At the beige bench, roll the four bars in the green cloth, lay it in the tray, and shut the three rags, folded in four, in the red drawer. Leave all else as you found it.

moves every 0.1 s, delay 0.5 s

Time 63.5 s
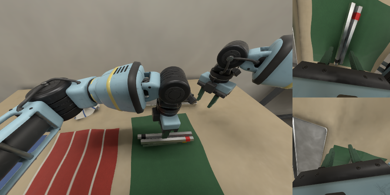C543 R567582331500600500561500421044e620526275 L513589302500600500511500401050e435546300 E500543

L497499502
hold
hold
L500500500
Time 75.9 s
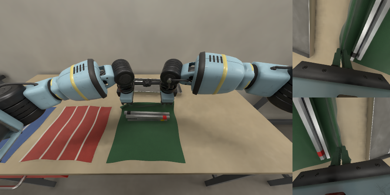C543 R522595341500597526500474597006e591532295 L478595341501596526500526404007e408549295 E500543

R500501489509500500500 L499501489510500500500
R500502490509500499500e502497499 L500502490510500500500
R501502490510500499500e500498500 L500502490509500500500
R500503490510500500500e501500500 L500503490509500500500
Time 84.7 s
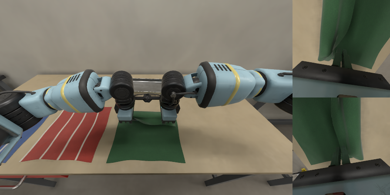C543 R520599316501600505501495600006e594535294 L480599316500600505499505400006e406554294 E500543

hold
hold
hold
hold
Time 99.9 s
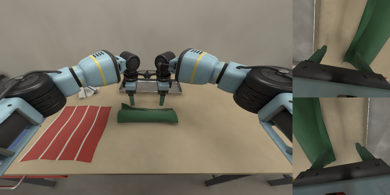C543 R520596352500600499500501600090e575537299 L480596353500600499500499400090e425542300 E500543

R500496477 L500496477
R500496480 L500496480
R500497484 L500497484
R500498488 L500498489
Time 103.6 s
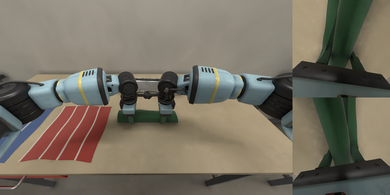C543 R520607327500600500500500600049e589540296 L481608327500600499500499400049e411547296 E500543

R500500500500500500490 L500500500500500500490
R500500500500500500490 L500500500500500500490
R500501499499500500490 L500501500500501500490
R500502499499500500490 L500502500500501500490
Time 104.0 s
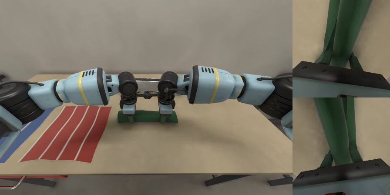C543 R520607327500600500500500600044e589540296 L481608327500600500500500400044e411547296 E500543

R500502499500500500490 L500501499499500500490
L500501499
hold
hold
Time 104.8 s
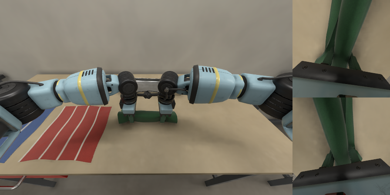C543 R520607327500600500501500600041e590540296 L481607327500600500500500400040e410547296 E500543

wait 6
R500499500 L500498500
R500496501499499499500 L500495501
R500491503 L500490503
R500487503 L500486503
R500484503 L500483503501500500500
R500481504500500500490 L500481504501500500490
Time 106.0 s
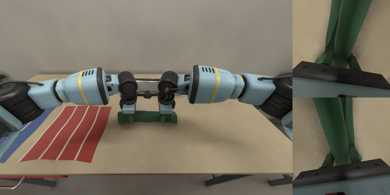C543 R520607327500600500501500600040e589540296 L481607327500600499500499400040e411546296 E500543

R500481504500500500490 L500482504500500500490
R500483504500499500490 L500483505500500501490
R500485503500499500490e499489499 L500485504501500501490
R500487503500500500490 L500487503501500500490
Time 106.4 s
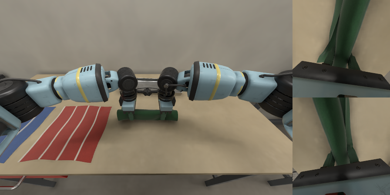C543 R520602329500600499500501600031e589538296 L481602329500600499500499400030e411544296 E500543

R500490501500500500490 L500491501500500500490
R500494501 L500494501
hold
R500498500500499500500 L500498500
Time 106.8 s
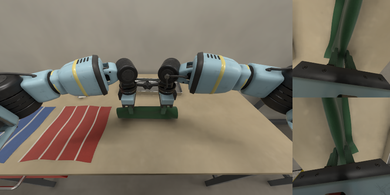C543 R520595330500600499500501600021e588534296 L481595330500600500500500400021e412541296 E500543

hold
hold
hold
hold
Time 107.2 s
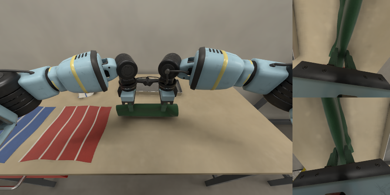C543 R520592331500600499501501600021e588533296 L481592331500600500500500400021e412539297 E500543

hold
hold
hold
R500497501 L500496502
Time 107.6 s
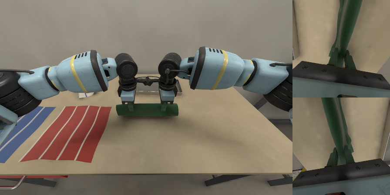C543 R520592331500600499500501600021e588532296 L481592331500600500500500400021e412539297 E500543

R500494504 L500493505
R500490507 L500490509e505492501
R500488509 L500488511e506490501
R500487511 L500486514
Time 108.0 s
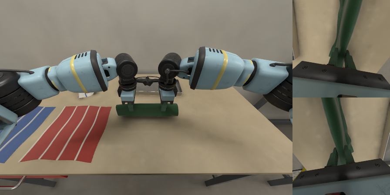C543 R520592331500600499500501600021e588532296 L481592331500600500500500400021e412539297 E500543

R500487513 L500487516
R500490515 L500490518501501500500
R499493517500500500500 L500493519501501500500
R499496518 L500496520500501500500
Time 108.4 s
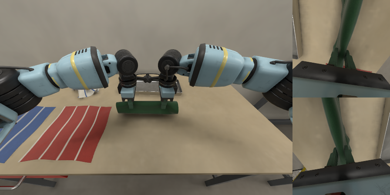C543 R520589334500600499501501600021e587531296 L481589334500600500499500400021e414537297 E500543

R500497518501500500500 L500497521500502500500
R500498518501501500500 L501498522501502500500
R499498518501501500500 L501498521
R499499516 L500498518501501499500
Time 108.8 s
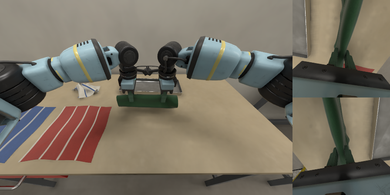C543 R520585341500600499502501600021e583530297 L481585342500600500498500400021e418535298 E500543

R499499513500500500500 L500498515501501499500
R499499509 L501498510
R499499505 L501498506
L501498503
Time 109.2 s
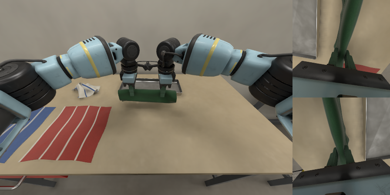C543 R520584350500600500505500600021e577531298 L481584351500600500495500400021e425535299 E500543

R499499500
hold
R499499499500499500500
hold
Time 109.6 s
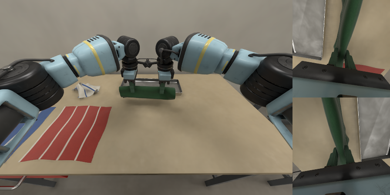C543 R520584354500600500506500600021e574531299 L481584356500600500494500400021e429536299 E500543

hold
B501500500
B503500500
B505499500
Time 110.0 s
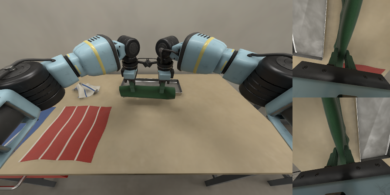C543 R520584355501600500506500600021e573531299 L481584357500600500494500400021e429536300 E500543

R499500499 B506498500
B507498500
B508498499
L500499500500500500500 B509498499
L500499500 B509498500
B510498500
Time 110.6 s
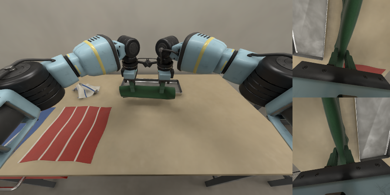C543 R520584354501600500506500600021e574531299 L481584357500600500494500400021e429536300 E500543

B510498500
B509498500
B509498500
B509498499
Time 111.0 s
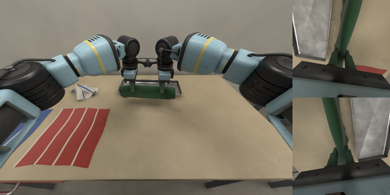C543 R520584354501600500506500600021e573531299 L481584357500600500494500400021e429536300 E500543

B508498499
B506499500
B505499500
B504499500
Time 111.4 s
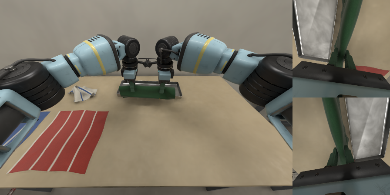C543 R520584354501600500506500600021e573531299 L481584357500600500494500400021e429536300 E500543

hold
hold
B501500500
B503499500
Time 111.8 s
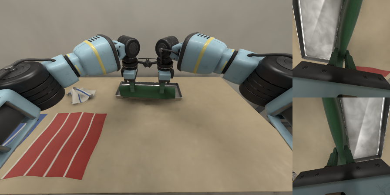C543 R520584354501600500506500600021e573531299 L481584357500600500494500400021e429536300 E500543

B504499500
B506499500
B507499500
B508498500
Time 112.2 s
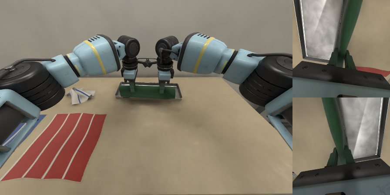C543 R520584354501600500506500600021e573531299 L481584357500600500494500400021e429536300 E500543

B508498499
B509498499
B510498500
B510498500
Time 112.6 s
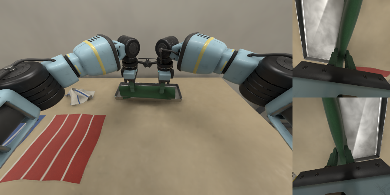C543 R520584354501600500506500600021e573531299 L481584357500600500494500400021e429536300 E500543

B509498500
B509498500
B508498500
B507498499
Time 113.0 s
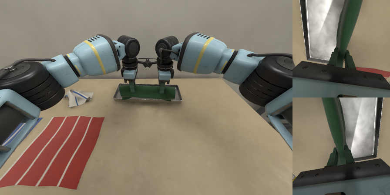C543 R520584354501600500506500600021e573531300 L481584357500600500494500400021e429536300 E500543

B506498500
B505499500
B504499500
hold
